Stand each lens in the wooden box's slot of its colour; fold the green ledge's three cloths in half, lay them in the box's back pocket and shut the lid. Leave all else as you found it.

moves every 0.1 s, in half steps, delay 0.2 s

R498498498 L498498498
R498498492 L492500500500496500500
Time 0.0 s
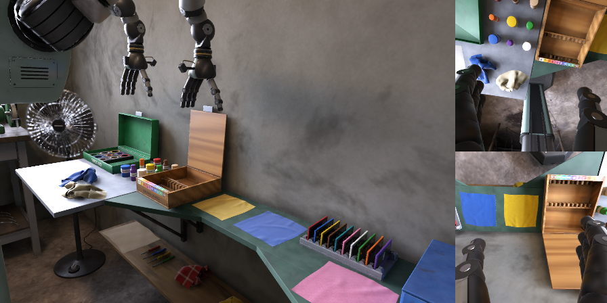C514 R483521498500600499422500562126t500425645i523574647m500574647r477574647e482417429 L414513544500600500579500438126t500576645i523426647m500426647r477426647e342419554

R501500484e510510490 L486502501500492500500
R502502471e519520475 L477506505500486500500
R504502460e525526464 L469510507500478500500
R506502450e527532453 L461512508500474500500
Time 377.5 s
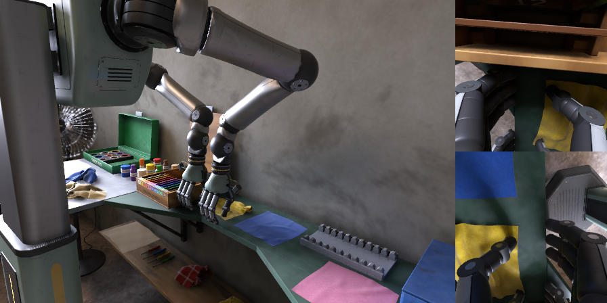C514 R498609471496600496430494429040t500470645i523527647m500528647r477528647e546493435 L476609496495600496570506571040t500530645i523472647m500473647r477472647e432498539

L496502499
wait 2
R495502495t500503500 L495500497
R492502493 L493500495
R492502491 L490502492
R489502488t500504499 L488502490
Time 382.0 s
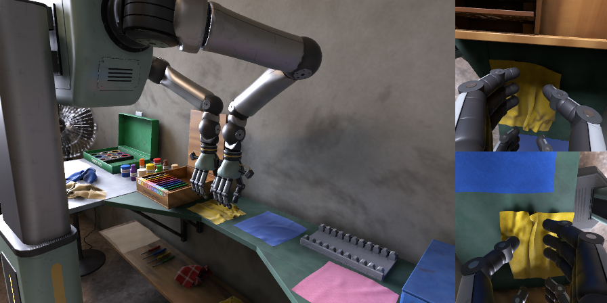C514 R509600481497600497430496429032t500475645i523524646m500524646r477524646e547486436 L487600503498600497571504571032t500525645i523476646m500476647r477476647e435493539

R495514497t500505500m500496500 L498512500
R495516497t500505500i500495500m500496500r500495500 L498516502
R493516495t500501500i500499500m500499500r500499500 L498518500
R493518495t500505499i500498500m500498500r500498500 L498518500
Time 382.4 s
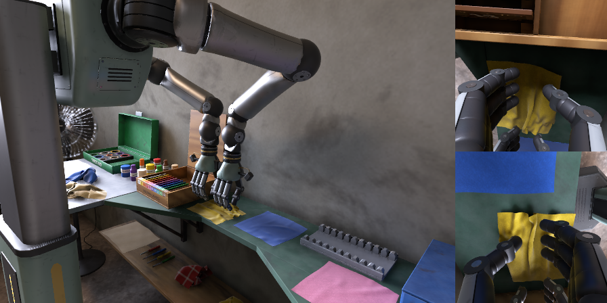C514 R508603481497600497430496429024t500479645i523520646m500520646r477520646e547487436 L488602503498600497571504571032t500525645i523476646m500476647r477476647e435494539

R495518495t500501500m500499500 L498518502
R495516495502500500500t500502499i500499500m500500501 L498516500
R493512497t500506498i500497499m500497499r500497499 L498512500
R495508497t500500501i500499500m500499500r500499500 L498508498
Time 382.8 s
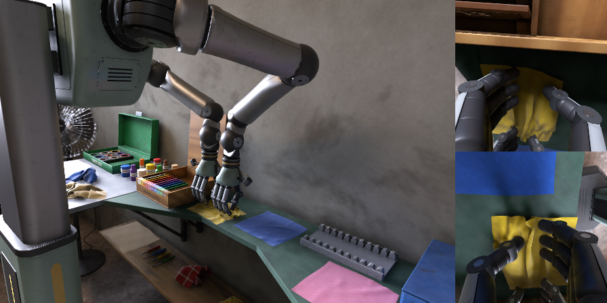C514 R507607480497600497430496429019t500482645i523518646m500519646r477518646e546490436 L488606503498600497571504571032t500525645i523476646m500476647r477476647e435496538

Rt500501500 L498504498
Rt500497501m500499501
hold
Rm500499500
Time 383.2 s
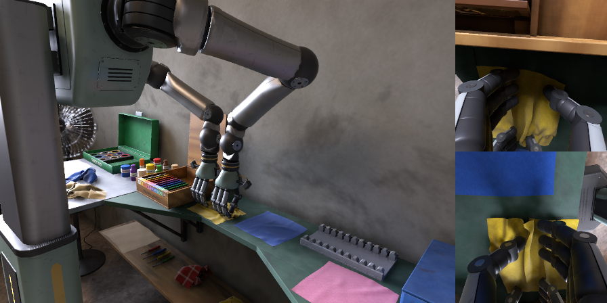C514 R507608480497600498430496429017t500483645i523517646m500517647r477517646e546492436 L488608503498600497571504571032t500525645i523476646m500476647r477476647e435497537

R498500500
R498502500 L498500500
R496502499 L498502500
R496504499 L498504498
R498504498 L498504498
R498504500 L496504499
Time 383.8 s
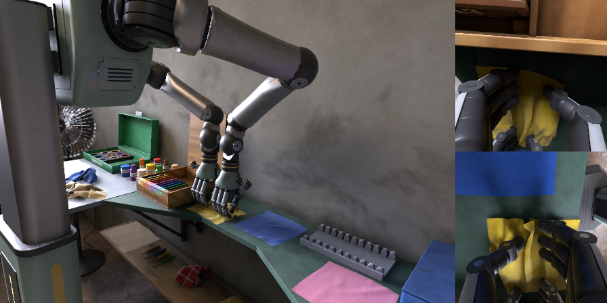C514 R507609480497600498430496429017t500482645i523517646m500517647r477517646e546492436 L488608503498600497571504571032t500525645i523476646m500476647r477476647e435498537

hold
R498504498
hold
Rt500499501 L498504498
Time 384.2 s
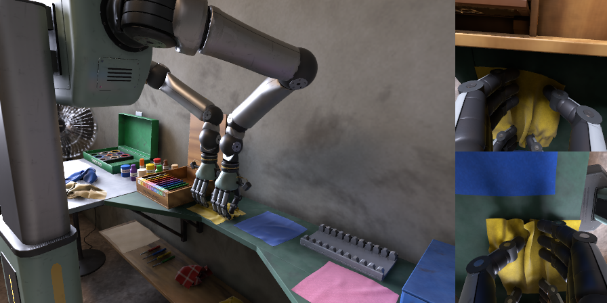C514 R507610480498600498430497429016t500482644i523517646m500517647r477517646e546492436 L488609503498600498571503571032t500525645i523476646m500476647r477476647e435498537

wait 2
Rt500498501 L496504499500500502500
R498502498500500498500 L496504499500500500500t500501501
L496504499502500500500
R498504498502500498500 L496502499502500498500
hold
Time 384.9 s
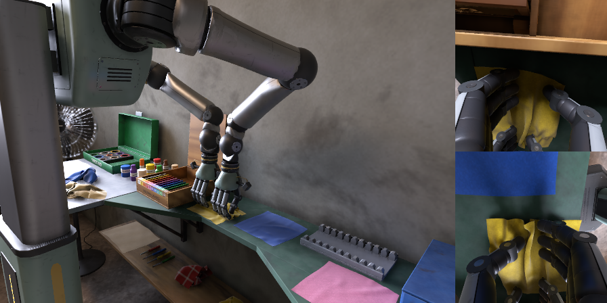C514 R507610480498600498430498429016t500483644i523517646m500517647r477517646e546492436 L488609503498600498570502571032t500525645i523476646m500476647r477476647e435498536

R498502498t500497502 L498504498500500500500
hold
Lt500502500
hold
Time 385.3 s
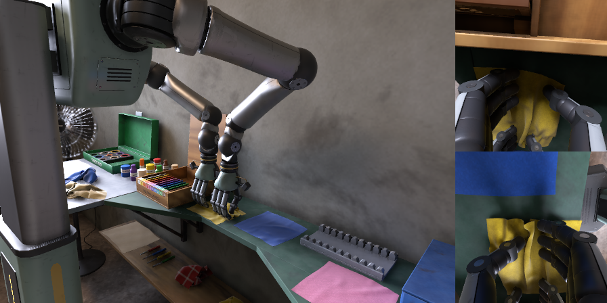C514 R507610480499600499430499429017t500482645i523517646m500517646r477517646e546493436 L488609503500600499570501571031t500525645i523476646m500476647r477476647e435498537

hold
R498504498t500503500i500497500m500497500r500497500 L496504499t500497500i500503500m500504500r500505499
R495504497t500504500i500496500m500495500r500496500 L495504497t500493500i500507500m500507500r500508499
R493504495t500504500i500496500r500496500 L493504495t500489500i500510500m500510500r500511499
R492504491t500504499i500499500m500499500r500499500 L491502494t500494500m500507500r500507500
R490504492t500514495i500494498m500495498r500494498 L488504492t500491497i500504499m500505498r500504499
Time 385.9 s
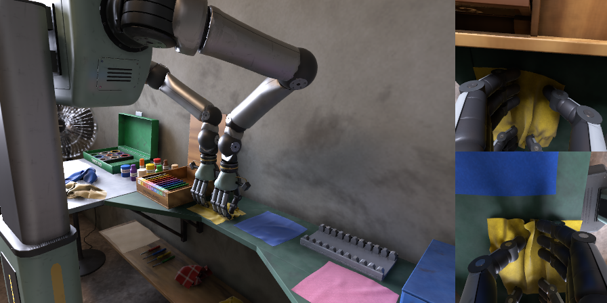C514 R507610480500600500430500429014t500484645i523515646m500515647r477515646e546493436 L488609503500600500570500571028t500524645i523478646m500478647r477479647e435498537

Rt500521490i500491496m500491496r500491496 Lt500482492i500509497m500510496r500509497
Rt500518492i500492497m500492497r500492497 L488504492t500474488i500512495m500513495r500513495
Rt500509496i500496499m500495499r500496499 L491500494t500479490r500511496
R498500498t500505498i500500501m500496499r500500501 L493500495t500487495i500507498m500508498r500507498
